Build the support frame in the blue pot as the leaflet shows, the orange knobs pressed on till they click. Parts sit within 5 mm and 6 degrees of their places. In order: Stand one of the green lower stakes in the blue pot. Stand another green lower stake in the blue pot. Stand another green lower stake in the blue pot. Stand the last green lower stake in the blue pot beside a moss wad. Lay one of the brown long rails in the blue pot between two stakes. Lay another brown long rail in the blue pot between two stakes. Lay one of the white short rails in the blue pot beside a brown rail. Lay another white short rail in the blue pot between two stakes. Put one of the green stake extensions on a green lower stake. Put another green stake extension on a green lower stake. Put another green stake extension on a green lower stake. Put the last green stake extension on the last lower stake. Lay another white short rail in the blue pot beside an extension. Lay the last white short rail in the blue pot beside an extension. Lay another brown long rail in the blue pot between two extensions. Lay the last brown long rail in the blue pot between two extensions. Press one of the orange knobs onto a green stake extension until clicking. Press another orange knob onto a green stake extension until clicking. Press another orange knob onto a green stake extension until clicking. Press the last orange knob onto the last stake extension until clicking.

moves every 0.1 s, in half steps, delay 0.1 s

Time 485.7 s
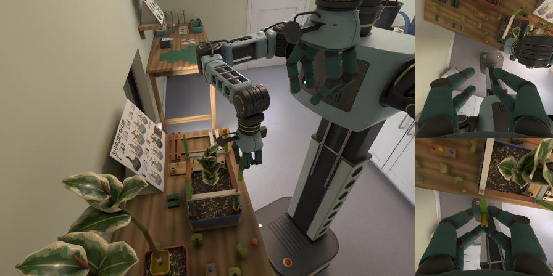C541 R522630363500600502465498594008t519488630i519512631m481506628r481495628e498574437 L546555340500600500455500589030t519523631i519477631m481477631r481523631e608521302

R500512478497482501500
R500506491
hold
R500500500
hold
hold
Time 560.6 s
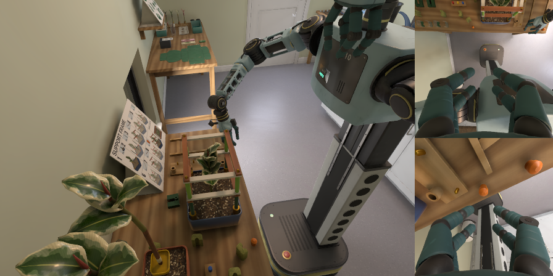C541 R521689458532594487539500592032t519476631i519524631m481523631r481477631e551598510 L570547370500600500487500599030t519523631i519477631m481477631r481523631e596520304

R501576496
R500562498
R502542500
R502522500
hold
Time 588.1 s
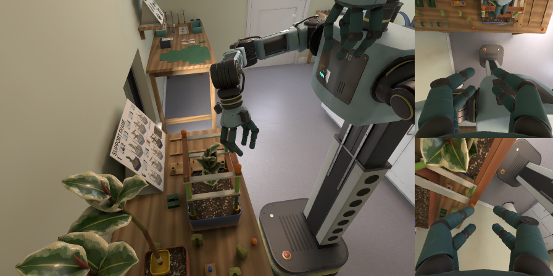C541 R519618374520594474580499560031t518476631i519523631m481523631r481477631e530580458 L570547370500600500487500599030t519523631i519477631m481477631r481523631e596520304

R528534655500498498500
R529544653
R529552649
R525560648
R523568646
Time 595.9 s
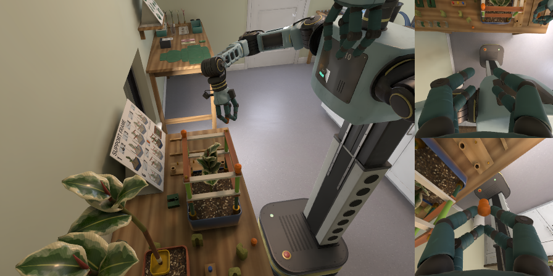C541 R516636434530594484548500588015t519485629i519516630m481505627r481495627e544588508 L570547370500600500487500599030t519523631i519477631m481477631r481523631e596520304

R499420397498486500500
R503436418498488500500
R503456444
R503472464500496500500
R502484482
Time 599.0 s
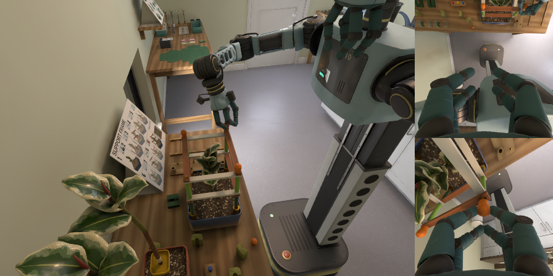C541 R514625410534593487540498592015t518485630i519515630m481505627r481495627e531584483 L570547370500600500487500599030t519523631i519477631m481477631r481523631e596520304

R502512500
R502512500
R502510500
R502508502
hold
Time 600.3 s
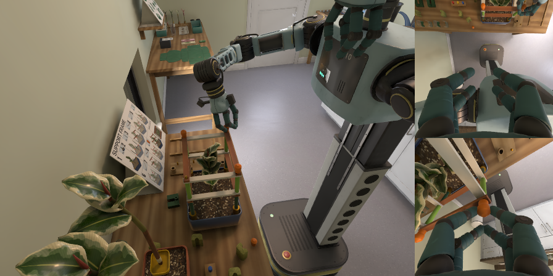C541 R514628410534593487540498592015t518485630i519515630m481505627r481495627e532585483 L570547370500600500487500599030t519523631i519477631m481477631r481523631e596520304

R502526502
R502528502t501524488i500465478
R502532502
R498500502500500500500
R500500502500500498500
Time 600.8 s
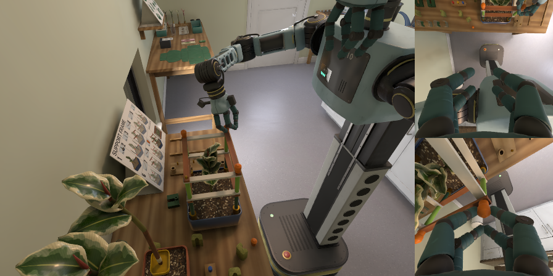C541 R514629410533594487540499592014t518485629i519516630m481505627r481495627e532585483 L571547370500600500487500599030t519523631i519477631m481477631r481523631e596520304

hold
hold
hold
hold
hold
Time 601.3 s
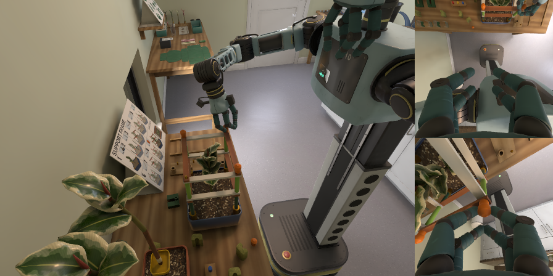C541 R513628410533594488539498592015t518485629i519516630m481505627r481495627e532585483 L570547370500600500487500599030t519523631i519477631m481477631r481523631e596520304

hold
R502502500498500498500t500521490i500467481m500477485r500522485 L483520490500504500500
R502500500t500510496i500484493m500489494r500511494 L465542477500510500500
R504498501t500499500i500501500m500501500r500499500 L444572463500516500500
R502498500500500498500t500497500i500503500m500502500r500497500 L434596451500520500500
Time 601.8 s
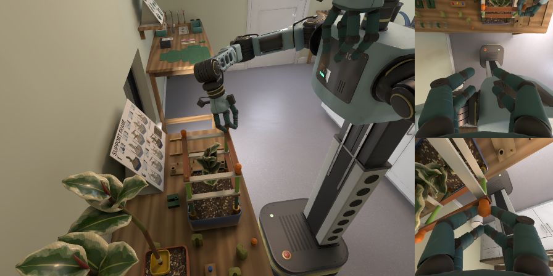C541 R514628410534593487539498592015t518485629i519516630m481505627r481495627e532585483 L568549369500600500489500599030t519523631i519477631m481477631r481523631e595522303

Rt500496500i500504500m500504500r500496500 L430614449500520502500e483562457
R502494500t500494501i500506501m500510502r500489502 L432624449500520502500e487564458
R504474502t500493501i500506501m500512503r500487503 L438632452500520502500e491564462
R503452504t500496501i500503501m500512503r500488503 L446636453500520502500
R506440513m500509502r500492502 L451640455500518502500
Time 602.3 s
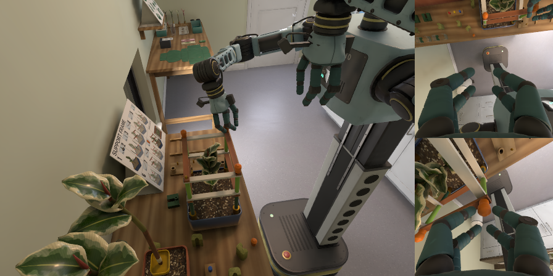C541 R514627409535593487539498592028t518478630i519523630m481514629r481486629e532584483 L554571359501600501502499600030t519523631i519477631m481477631r481523631e592534295

R511442528r500495501 L455642456500516502500
R519456559t500500501r500497501 L461644459500514502500
R525476590m500502501 L465646459498512502500e499558478
R529502621 L471646462498512504500e500554482
R528526643r500499500 L477648463498510504500e500548486
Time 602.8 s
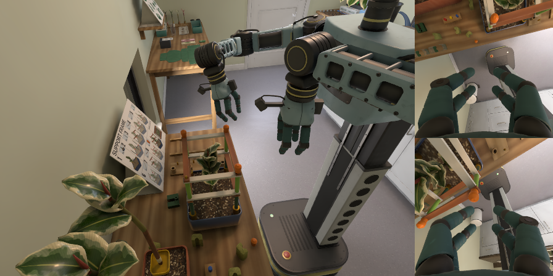C541 R516617416534593487540498592031t518476631i519524631m481523631r481477631e533581490 L544600350501600501513499599030t519523631i519477631m481477631r481523631e590547289

R523548650 L480648465499510504500e497548490
R517566649 L484650466500508502500
R513576645 L486652468500508502500e484556496
R512578641 L488654470500506502500e478556499
R514570625 L489656476e473566503
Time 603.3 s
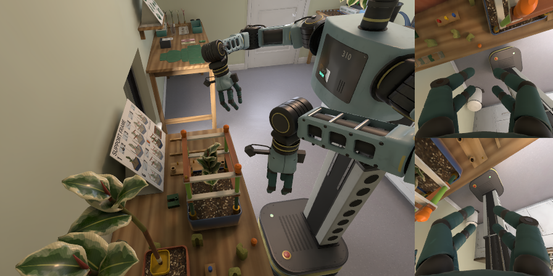C541 R520626445534593486540499592031t518476631i519524631m481524631r481477631e546583513 L540630343501600500519499598030t519523631i519477631m481477631r481523631e589557287

R515556603 L490656481500504502500e464560509
R513540572e537500529 L492656485e460562515
R510524548e526494519 L491656489500504502500e455568520
L491654491e452570528
R505504511 L491650495e451566532
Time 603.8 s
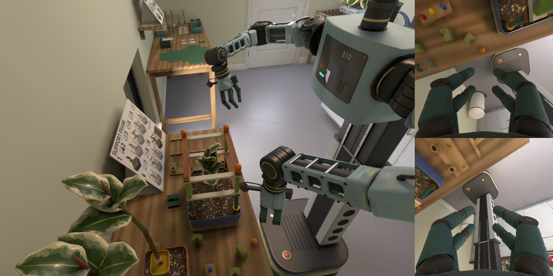C541 R522637464535593487539498592031t518477631i519524631m481524631r481477631e558582524 L537661339501600500522500598030t519523631i519477631m481477631r481523631e582569289

L492632497
L494608501
L496574501
L498546502
L498524500
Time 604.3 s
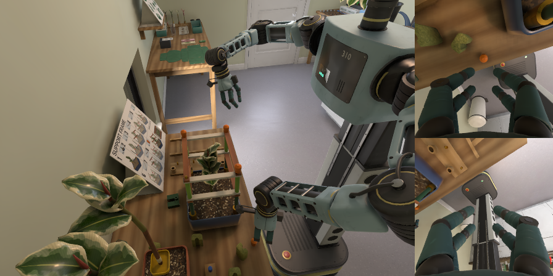C541 R522638466534593487539498592031t518477631i519524631m481524631r481477631e559581525 L536687338501600500523500597030t519523631i519477631m481477631r481523631e574581295

R502500500
L500504500
L500500500500500502500
L502500500
hold
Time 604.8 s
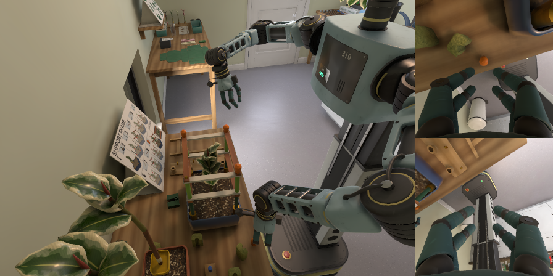C541 R522638466535593487539498592031t518477631i519524631m481524631r481477631e559581525 L535690338500600500523500597030t519523631i519477631m481477631r481523631e573583297

hold
hold
L502524500
L502550500
L502572500
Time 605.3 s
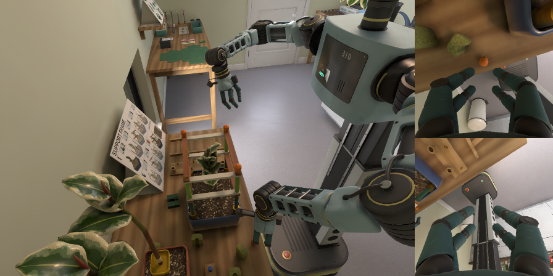C541 R522638466535593487539498592031t518477631i519524631m481524631r481477631e559581525 L535691338500600500523500597030t519523631i519477631m481477631r481523631e573583297

L500574500
L502560500
L502542500
L502522500
hold
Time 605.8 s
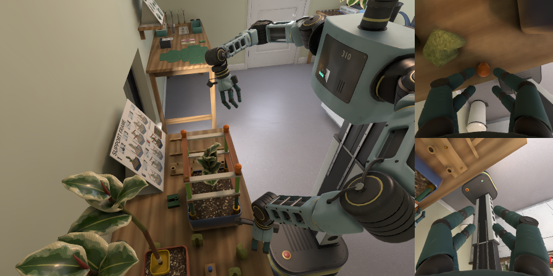C541 R522638466535593487539498592031t518477631i519524631m481524631r481477631e559581525 L535704338500600500523500597030t519523631i519477631m481477631r481523631e570591302

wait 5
L500498500
hold
hold
hold
Lt500494500i500507500m500507500r500493500
L502500498t500496500i500504499m500504499r500496499
Lt500490497i500517494m500517494r500483494
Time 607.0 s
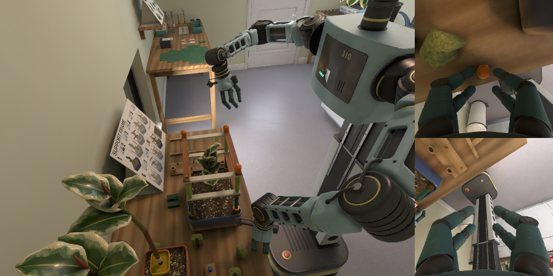C541 R522638466535593487539498592031t518477631i519524631m481524631r481477631e559581525 L535705338500600500523500597028t519522631i519478631m481478631r481522631e569591302

Lt500495500i500506500m500506500r500494500
Lt500501501i500499501m500503501r500497501
Lt500502501m500500502r500500502
Lt500493497i500512495m500508497r500492497
Lt500481492i500528487m500524488r500476488
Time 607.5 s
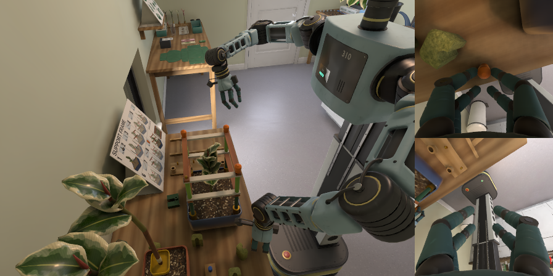C541 R522638466535593487539498592031t518477631i519524631m481524631r481477631e559581525 L535705338500600500523500597020t519519631i519482631m481487631r481513631e570591302

Lt500473486i500538476m500534477r500466477
Li500536477m500527481r500473481
Li500536477m500526481
L502494500t500476488
L502474500
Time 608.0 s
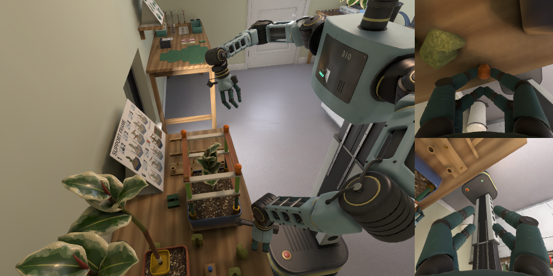C541 R522638466535593487539498592031t518477631i519524631m481524631r481477631e559581525 L535705338500600500523500597014t519515630i519485630m481495627r481505627e570591302

L502446498
L503412494e517446466
L504384488500498500500
L503360480500496498500
L501346476500494498500
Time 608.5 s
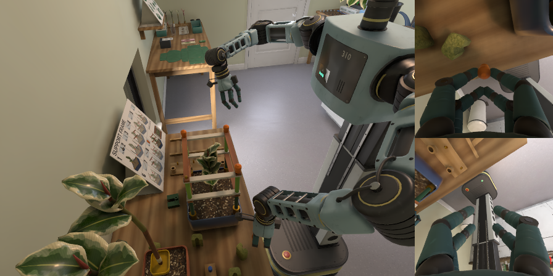C541 R522638466535593487539498592031t518477631i519524631m481524631r481477631e559581525 L535693337499600500523500597014t519516630i519485630m481495627r481505627e572584297

L495340473500492498500
L489340472500488498500
L477342477500482498500e544444475
L464348485500478498500e523450491
L444362499500472498500e489454505
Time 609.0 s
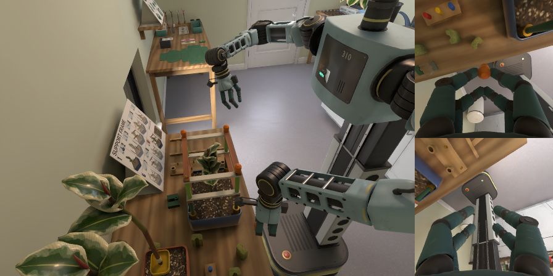C541 R522638466535593487539498592031t518477631i519524631m481524631r481477631e559581525 L533662332499600500516500599014t519515630i519485630m481495627r481505627e585571288

L424380512500468498500
L403400532500460498500
L385418550500454500500
L373430564500444500500
L369440576500436500500
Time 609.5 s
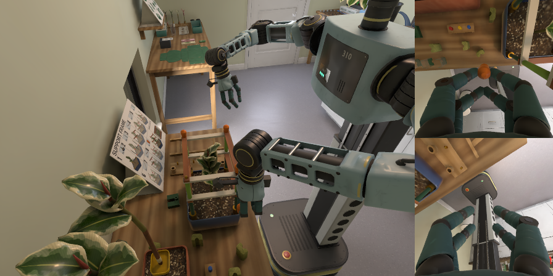C541 R522638466535593487539498592031t518477631i519524631m481524631r481477631e559581525 L517639335500600500492500600014t519515630i519485630m481495627r481505627e577563292

L371442580500426500500
L376444583500420502500
L394448573500424502500
L416454560500432502500
L442466541500450502500
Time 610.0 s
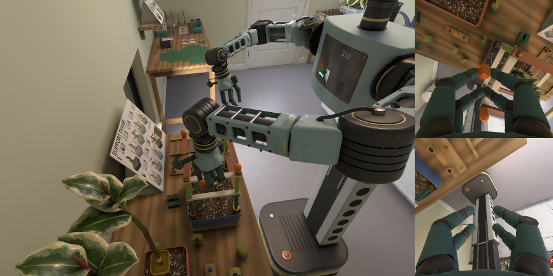C541 R522638466535593487539498592031t518477631i519524631m481524631r481477631e559581525 L492627350501600500446500584014t519515630i519485630m481495627r481505627e556560311

L464476526499466504500
L482486512499482504500
hold
L500496500500496502500
hold
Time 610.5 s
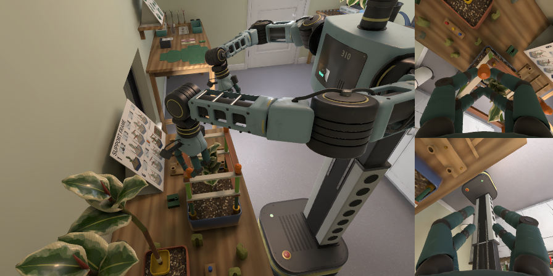C541 R522638466535593487539498592031t518477631i519524631m481524631r481477631e559581525 L483622356500600500427500569014t519515630i519485630m481495627r481505627e551559320

hold
L502500498
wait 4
Lt500476489i500537476
L504500499
hold
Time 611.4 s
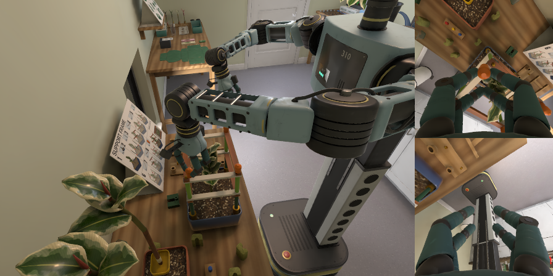C541 R522638466535593487539498592031t518477631i519524631m481524631r481477631e559581525 L483622356500600500427500568014t519516630i519485630m481495627r481505627e551559320

hold
L493506511498500498500
L481512524496500498500
L478518527
L483518520
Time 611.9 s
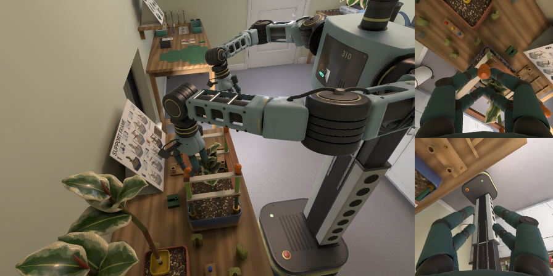C541 R522638466534593487539498592031t518477631i519524631m481524631r481477631e559581525 L481624358501600499427501568014t519516630i519485630m481495627r481505627e549560323

L494514511
L500506502500500500500
hold
hold
L504500499
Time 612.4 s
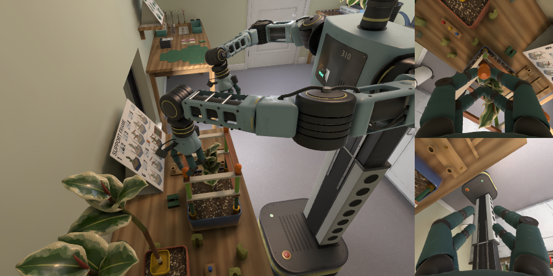C541 R522638466535593487539498592031t518477631i519524631m481524631r481477631e559581525 L479626360502600499427502568014t519516630i519485630m481495627r481505627e547562327

hold
hold
hold
L502498498
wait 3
L504500499
L502504498
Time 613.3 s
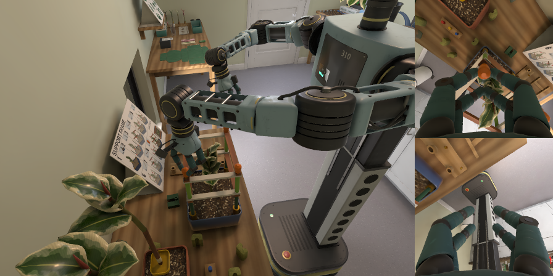C541 R522638466535593487539498592031t518477631i519524631m481524631r481477631e559581525 L479626360502600499427502568014t519516630i519485630m481495627r481505627e547562327

L502506498
L502510498
L502510500
L504510501
L504510499
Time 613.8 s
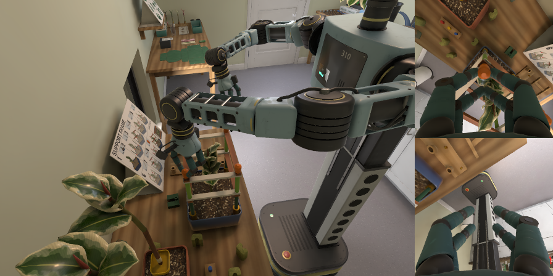C541 R522638466535593487539498592031t518477631i519524631m481524631r481477631e559581525 L479628360502600499427502568014t519516630i519485630m481495627r481505627e547562328

L504510499
L504510499
hold
hold
L502498498
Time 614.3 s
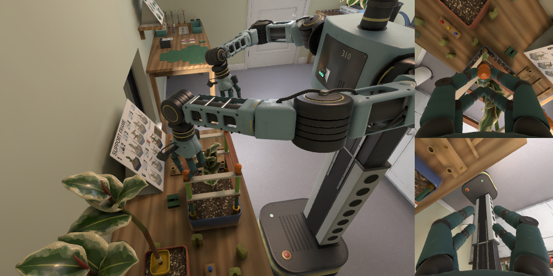C541 R522638466535593487539498592031t518477631i519524631m481524631r481477631e559581525 L479629360501600498427502568014t519516630i519485630m481495627r481505627e547563328

hold
hold
hold
L504500499
hold
hold
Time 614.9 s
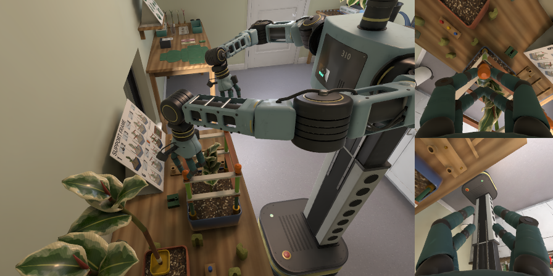C541 R522638466535593487539498592031t518477631i519524631m481524631r481477631e559581525 L479629360502600498427502568014t519516630i519485630m481495627r481505627e547563328

L502504498
L502510498
L502514498
L504518499
L502522498
L502526498
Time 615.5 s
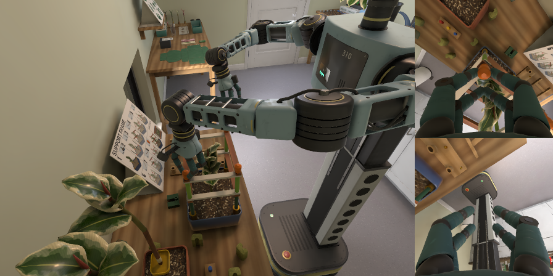C541 R522638466534593487539498592031t518477631i519524631m481524631r481477631e559581525 L479630361501600498427502568014t519516630i519485630m481495627r481505627e547563328

L502530496
L502532496t500475488i500536478
L502536496
L501500496500500498500
hold
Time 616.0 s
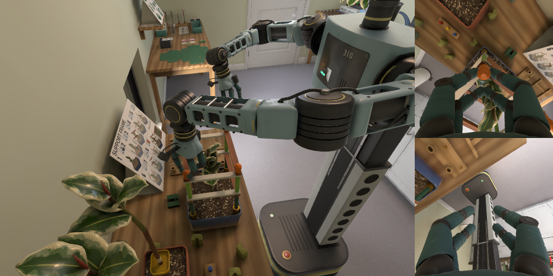C541 R523638466534593487539498592031t518477631i519524631m481524631r481477631e559581524 L479630361499600498427501568014t519515630i519485630m481495627r481505627e547564328

hold
L501504496
hold
hold
hold
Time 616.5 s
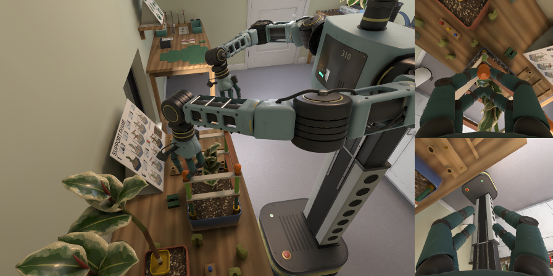C541 R522638466535593487539498592031t518477631i519524631m481524631r481477631e559581525 L479630361500600497427502568014t519515630i519484630m481495627r481505627e547563328

hold
L504502499502500498500t500482492i500529485m500520487r500480487
L504500499t500494497i500511496m500507496r500493496
L504498497t500501500i500499500m500499500r500501500
Lt500503500i500497500m500497500r500503500
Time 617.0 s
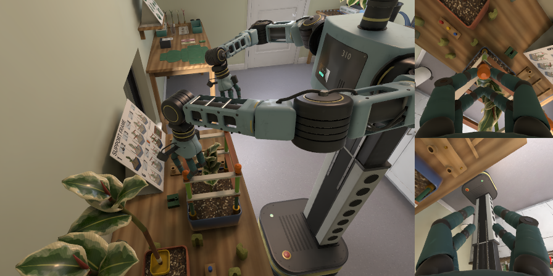C541 R522638466535593487539498592031t518477631i519524631m481524631r481477631e559581525 L479630361501600498427502568016t519516630i519484630m481494628r481506628e547563328

Lt500504500i500495500m500495500r500505500
L504494499t500518501i500482500m500478502r500522502
L504476499t500523501i500478500m500472503r500528503
L504456499t500516501i500484501m500475503r500525503
L509440493i500492500
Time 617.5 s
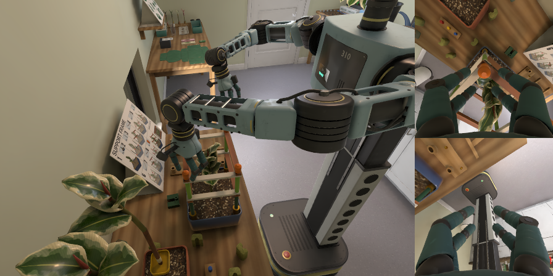C541 R522638466535593487539498592031t518477631i519524631m481524631r481477631e559581525 L479628360501600498427502568052t519535631i519467631m481474630r481526630e547563327

L518430482m500492500r500508500
L535420464
L553410446
L567406432m500499500
L575404423
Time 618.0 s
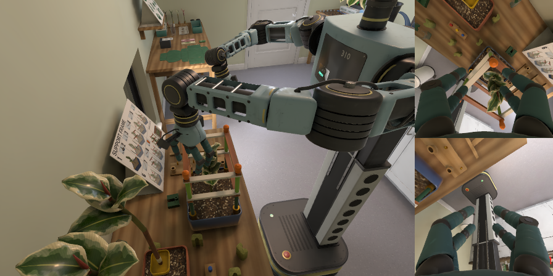C541 R522638466535593487539498592031t518477631i519524631m481524631r481477631e559581525 L484613355501600499427501568060t519538631i519462631m481462631r481538631e551556321

L577406421
L574410427
L564422440
L552436454
L536456468
